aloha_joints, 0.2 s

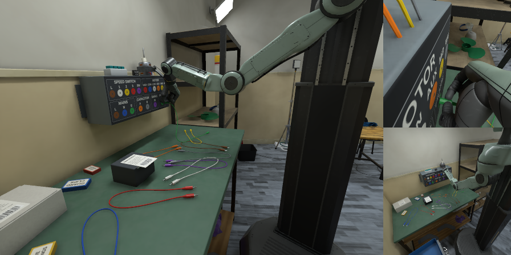R joints 73 47 64 -30 -88 100, 210 -772 1021, 25 -42 -87, -96 -23 -16, 0, tips 21 43 128, 25 67 132, 8 54 76, -14 52 67. Torso joints 677. Base. Camera 868 90 1173, -69 -67 -28, -69 73 -3
[1.279, 0.826, 1.115, -0.527, -1.534, 1.737, 0.00, 0.021, 0.043, 0.128, 0.025, 0.067, 0.132, 0.008, 0.054, 0.076, -0.014, 0.052, 0.067, 0.677, 0.000, 0.000, 0.000]

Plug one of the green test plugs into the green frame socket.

[1.278, 0.831, 1.104, -0.529, -1.533, 1.742, 0.00, 0.022, 0.043, 0.128, 0.025, 0.066, 0.132, 0.008, 0.054, 0.076, -0.014, 0.052, 0.067, 0.677, 0.000, 0.000, 0.000]
